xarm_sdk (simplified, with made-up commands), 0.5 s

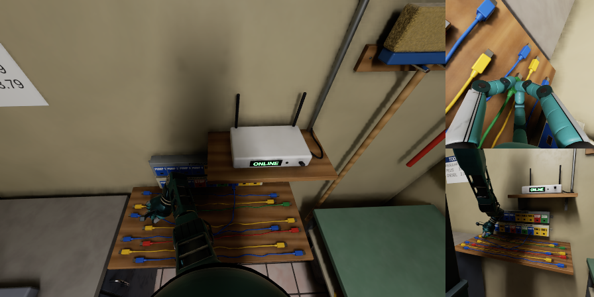R 499 305 929, 21 65 -73, 94 9 34, 7, tips 0 -17 152, -1 -1 150, -15 8 151. Base. Camera 110 -2 1732, 68 -2 -73, -3 -100 0
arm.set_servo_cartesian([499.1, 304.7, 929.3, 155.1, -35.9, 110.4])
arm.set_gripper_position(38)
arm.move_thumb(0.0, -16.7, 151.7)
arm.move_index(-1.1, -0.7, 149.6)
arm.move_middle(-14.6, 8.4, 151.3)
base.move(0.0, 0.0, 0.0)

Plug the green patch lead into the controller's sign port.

arm.set_servo_cartesian([498.8, 304.4, 942.1, 155.1, -35.9, 110.4])
arm.set_gripper_position(0)
arm.move_thumb(0.0, -10.6, 148.9)
arm.move_index(-6.0, -3.5, 146.5)
arm.move_middle(-7.8, 4.3, 147.9)
base.move(-0.1, 0.0, 0.0)
